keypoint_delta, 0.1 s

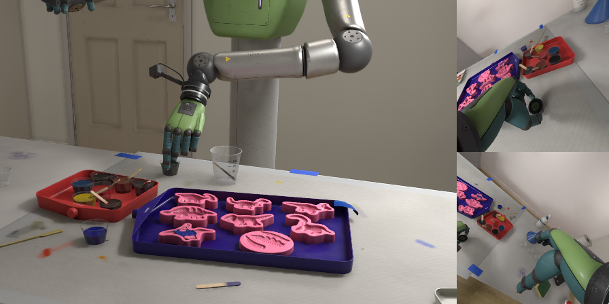R -331 55 1225, 0 100 0, -29 0 -96, 96, tips 15 -12 123, 21 106 124, 4 106 125, -13 107 122, -28 104 102. L -118 370 1111, -18 98 0, 15 3 99, 21, tips 15 -21 125, 15 -72 125, 6 -43 67, -9 -41 60, -21 -40 54. Camera 400, 1 30 95, 100 -2 0

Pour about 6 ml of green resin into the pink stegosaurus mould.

R500500500 L500494500498500485502500515t501493499i501507499m500499500r500500500l500499499
